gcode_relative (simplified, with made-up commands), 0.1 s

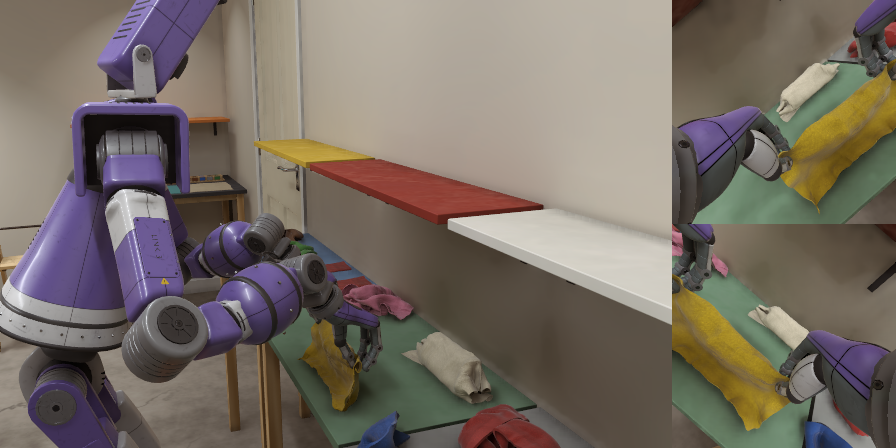R 408 -218 90, 6 1 -100, 98 17 6, 0, tips 15 41 123, 20 55 125, 4 55 125, -12 51 122. L 406 -8 101, 5 0 -100, -98 17 -5, 0, tips 16 -42 122, 21 -57 124, 4 -57 124, -13 -54 122. Base. Camera 17 -1287 605, 31 93 -22, 95 -32 -2

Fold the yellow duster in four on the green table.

T1 G91 G1 X6.1 Y0.4 Z-4.3 A0.1 B0.6 C-0.2 S0.0
T2 G91 G1 X6.2 Y-0.1 Z-5.4 A0.0 B0.0 C0.0 S0.4
